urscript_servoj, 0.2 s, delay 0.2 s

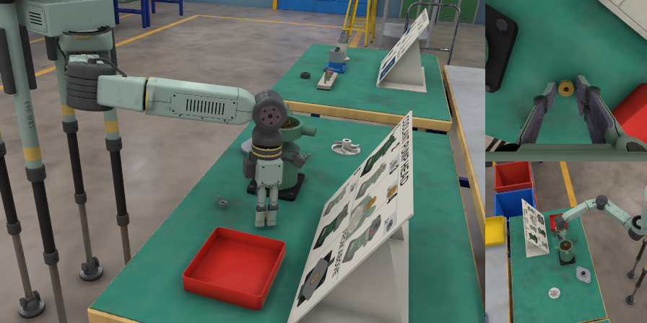R joints 40 100 -98 81 -79 84 -10, 821 2 19, 0 0 -100, 77 -64 0, 35. Torso joints 583. Base. Camera 1318 -735 585, -54 71 -44, 79 62 3
servoj([0.6919, 1.7404, -1.7098, 1.4067, -1.3819, 1.4623, -0.1810])
rq_move(180)
set_torso([0.583])
set_base([0.000, 0.000, 0.0000])

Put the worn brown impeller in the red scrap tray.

servoj([0.7083, 1.7721, -1.6803, 1.4221, -1.3624, 1.4740, -0.1701])
rq_move(165)
